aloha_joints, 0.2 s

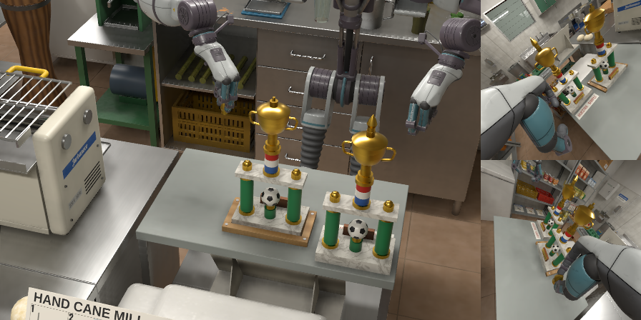R joints 88 74 -73 125 85 -59 7, 559 -255 261, 0 -1 -100, 72 70 -1, 5, tips 20 40 153, 24 74 155, 9 56 79. L joints 81 72 -62 127 70 -70 35, 576 271 285, 0 0 -100, -94 34 0, 28, tips 24 -24 134, 25 -92 135, 9 -54 93. Torso joints 553. Base. Camera 2157 236 1273, -78 -22 -58, -27 96 0
[1.419, 1.260, -1.090, 2.219, 1.226, -1.225, 0.618, 0.24, 0.024, -0.024, 0.134, 0.025, -0.092, 0.135, 0.009, -0.054, 0.093, 1.536, 1.292, -1.283, 2.173, 1.487, -1.034, 0.118, 0.04, 0.020, 0.040, 0.153, 0.024, 0.074, 0.155, 0.009, 0.056, 0.079, 0.553, 0.000, 0.000, 0.000]

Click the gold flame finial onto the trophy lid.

[1.418, 1.262, -1.090, 2.219, 1.226, -1.223, 0.618, 0.24, 0.024, -0.024, 0.134, 0.024, -0.092, 0.135, 0.009, -0.054, 0.092, 1.605, 1.205, -1.253, 2.147, 1.475, -1.126, 0.231, 0.00, 0.025, 0.064, 0.145, 0.028, 0.050, 0.145, 0.009, 0.056, 0.079, 0.553, 0.000, 0.000, 0.000]
